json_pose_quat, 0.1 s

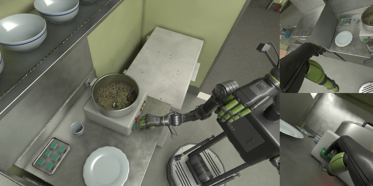R 510 -282 45, 69 -20 -69, 65 -22 72, 14, tips 15 26 124, 15 67 125, 6 43 75, -10 40 66, -21 39 60. L 293 -41 533, 0 0 -100, -100 0 0, 96, tips 15 12 123, 21 -106 124, 4 -106 125, -13 -107 122, -28 -104 102. Camera 733 126 1030, -26 -53 -80, -93 37 6
{"right": {"position": [0.510, -0.282, 0.045], "rotation": [0.311, 0.744, 0.540, 0.241], "gripper": 0.014, "thumb": [0.015, 0.026, 0.124], "index": [0.015, 0.067, 0.125], "middle": [0.006, 0.043, 0.075], "ring": [-0.010, 0.040, 0.066], "little": [-0.021, 0.039, 0.060]}, "left": {"position": [0.293, -0.041, 0.533], "rotation": [0.000, -0.708, 0.707, 0.000], "gripper": 0.096, "thumb": [0.015, 0.012, 0.123], "index": [0.021, -0.106, 0.124], "middle": [0.004, -0.106, 0.125], "ring": [-0.013, -0.107, 0.122], "little": [-0.028, -0.104, 0.102]}}

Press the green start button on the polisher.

{"right": {"position": [0.515, -0.284, 0.044], "rotation": [0.311, 0.744, 0.541, 0.241], "index": [0.015, 0.067, 0.126], "ring": [-0.010, 0.040, 0.067]}, "left": {"position": [0.293, -0.042, 0.533]}}
